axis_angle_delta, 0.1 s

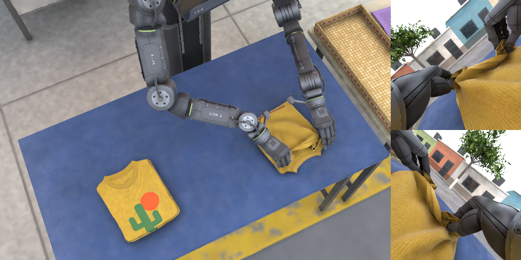R 611 -27 816, 44 17 -88, 85 24 46, 0, tips 13 30 105, 18 43 106, 3 42 107, -11 38 103, -23 40 92. L 608 122 815, 45 -14 -88, -86 19 -47, 0, tips 16 -68 89, 18 -85 106, 4 -72 110, -10 -74 106, -25 -68 94. Base. Camera 975 -553 2268, -39 20 -90, 53 85 -4

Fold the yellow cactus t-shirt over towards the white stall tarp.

right gripper: 0.0; thumb: 0.6 4.3 -2.9; index: -0.3 -2.6 -1.5; middle: 0.1 -1.6 -0.9; ring: 0.0 0.0 0.0; little: 0.0 0.0 0.0
left position: 0.0 0.0 0.0; thumb: 0.4 -1.2 -1.5; index: 0.0 -1.0 -0.4; middle: 0.0 -1.7 -0.2; ring: -0.1 -1.6 -0.4; little: 0.3 -1.0 -0.3
base: 0.0 0.0 0.0
